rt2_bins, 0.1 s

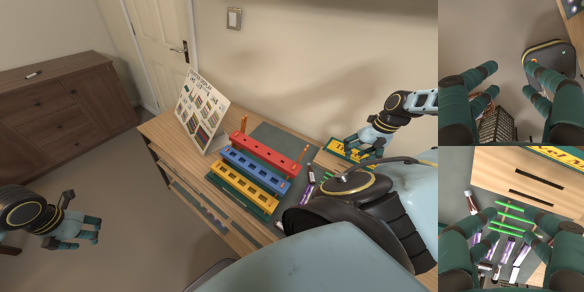R 148 -682 161, 0 0 -100, -82 -58 0, 32, tips 19 -24 131, 19 24 131, -19 24 131, -19 -24 131. L 426 219 107, -1 1 -100, -33 -94 -1, 31, tips 19 23 131, 19 -24 131, -19 -24 131, -19 24 131. Base. Head -33 48. Camera 118 -45 626, 56 -37 -74, -55 -83 0

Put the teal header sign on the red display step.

0 128 121 129 128 128 142 182 128 128 128 128 128 128 128 128 128 128 128 128 128 128 128 128 128 128 183 128 128 128 128 128 128 128 128 128 128 128 128 128 128 128 128 128
